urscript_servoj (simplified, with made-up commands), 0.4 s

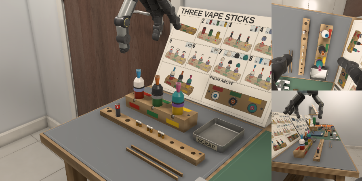R joints -16 24 7 106 -3 50 12, 638 230 238, 0 0 -100, 98 21 0, 106, tips 0 -70 176, 30 125 157, 0 60 178, -30 125 157. Torso joints 499. Camera 145 -393 448, 54 73 -42, 79 -61 -3
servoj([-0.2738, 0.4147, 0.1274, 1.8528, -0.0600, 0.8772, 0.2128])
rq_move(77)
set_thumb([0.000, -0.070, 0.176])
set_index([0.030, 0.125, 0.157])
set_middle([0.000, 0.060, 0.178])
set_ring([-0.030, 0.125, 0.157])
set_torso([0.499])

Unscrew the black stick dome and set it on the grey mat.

servoj([-0.3495, 0.4510, -0.0147, 1.8292, 0.0071, 0.8572, 0.7157])
rq_move(128)
set_thumb([0.000, -0.056, 0.176])
set_middle([0.000, 0.041, 0.178])
